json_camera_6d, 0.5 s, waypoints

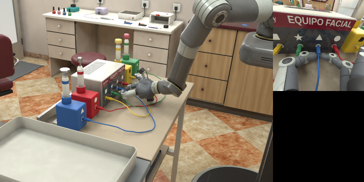R -64 -3 1452, -83 7 55, 48 -40 78, 8, tips 0 -17 158, 30 125 157, 0 14 160, -30 125 157. Camera 651, 5 -91 -42
{"arm": {"position": [-0.064, -0.003, 1.452], "rotation": [-0.275, -0.913, -0.301, 0.479, -0.401, 0.780], "gripper": 0.008, "thumb": [0.000, -0.017, 0.158], "index": [0.030, 0.125, 0.157], "middle": [0.000, 0.014, 0.160], "ring": [-0.030, 0.125, 0.157]}}

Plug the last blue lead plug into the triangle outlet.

{"arm": {"position": [-0.073, -0.009, 1.457], "rotation": [-0.362, -0.890, -0.278, 0.427, -0.423, 0.799], "gripper": 0.000, "thumb": [0.000, -0.013, 0.156], "index": [0.030, 0.121, 0.161], "middle": [0.000, 0.006, 0.157], "ring": [-0.030, 0.119, 0.162]}}
